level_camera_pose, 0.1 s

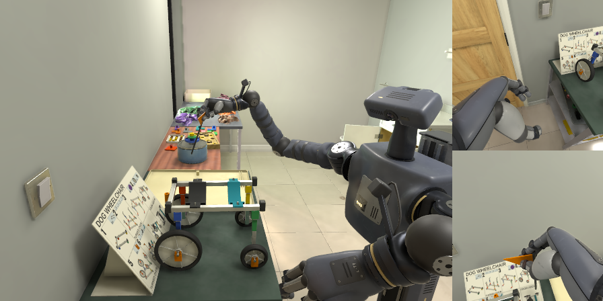R -87 273 1104, -52 50 -69, -85 -30 43, 0, tips 15 41 124, 24 51 126, 6 52 125, -10 43 56, -22 42 50. L 150 396 400, -7 87 49, 99 0 14, 59, tips 15 -10 125, 24 -83 125, 7 -83 125, -10 -40 66, -21 -39 59. Base. Camera 1523, 0 35 94, 100 -1 0
R478568526448550431415470543000t500500500i500500500m500500500r500500500l500500500 L537599350493587549599500514059t500500500i500500500m500500500r500500500l500500500 B500500500

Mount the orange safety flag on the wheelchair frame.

R474569520440553440421474556000t507542473i491474485m498480488 Li500501500r500500499
